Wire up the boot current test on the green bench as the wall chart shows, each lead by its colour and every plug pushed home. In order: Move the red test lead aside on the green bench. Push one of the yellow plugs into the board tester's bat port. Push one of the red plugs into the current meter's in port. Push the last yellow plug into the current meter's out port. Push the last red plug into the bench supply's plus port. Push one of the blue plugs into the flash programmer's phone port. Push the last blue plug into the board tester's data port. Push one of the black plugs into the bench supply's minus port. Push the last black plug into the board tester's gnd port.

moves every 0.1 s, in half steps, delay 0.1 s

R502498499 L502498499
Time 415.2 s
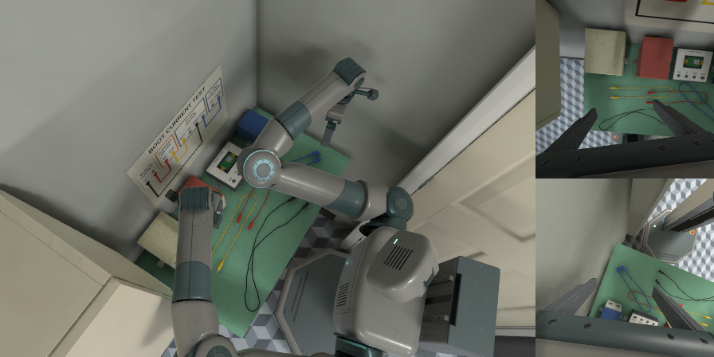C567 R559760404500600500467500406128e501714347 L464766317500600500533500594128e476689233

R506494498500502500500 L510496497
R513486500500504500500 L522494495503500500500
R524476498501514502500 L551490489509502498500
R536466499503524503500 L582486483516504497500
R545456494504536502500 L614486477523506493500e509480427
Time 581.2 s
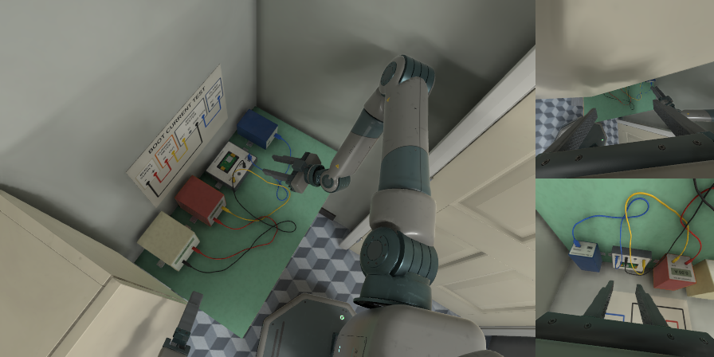C567 R509783380430557543446499416051e588673384 L462711255508576564538438569128e443626134

hold
hold
hold
hold
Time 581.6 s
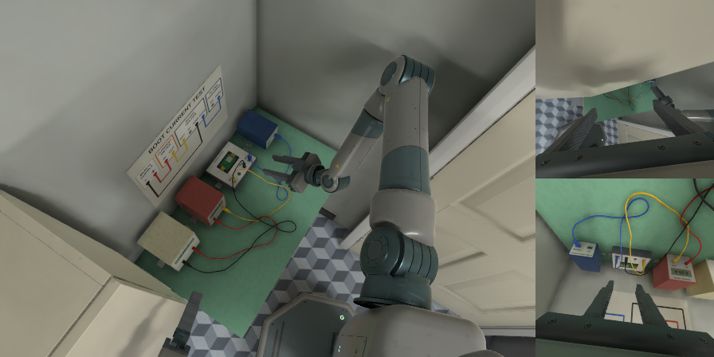C567 R509783380430557543446499416051e588673384 L462711255508576564538438569128e443626134

done
